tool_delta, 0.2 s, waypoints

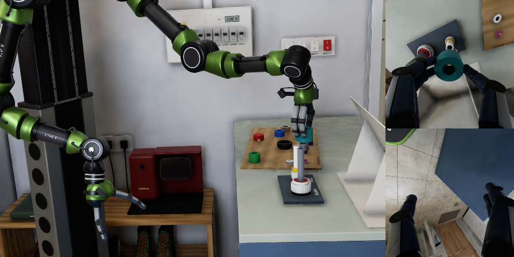R -250 666 1458, 55 83 -4, 78 -50 38, 126, tips 0 -75 146, 12 74 147, -12 74 147. L 327 438 1562, 0 100 0, 54 0 84, 46, tips 0 32 145, 12 -32 146, -12 -31 146. Base. Camera 1500, -1 26 97, 100 5 0

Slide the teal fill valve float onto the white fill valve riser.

R500500500t500500500i500500500m500500500 L516500507500500500485t500490498i500510498m500509498 B500500500
